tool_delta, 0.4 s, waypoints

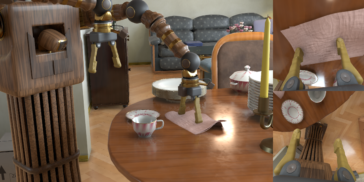R -117 216 1158, 0 100 0, -69 0 -72, 100. L 190 434 1240, 0 100 1, 44 1 -90, 100. Camera 450, -1 26 97, 100 4 0

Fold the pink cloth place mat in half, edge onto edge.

R500501500500500500500 L500500499500500500500
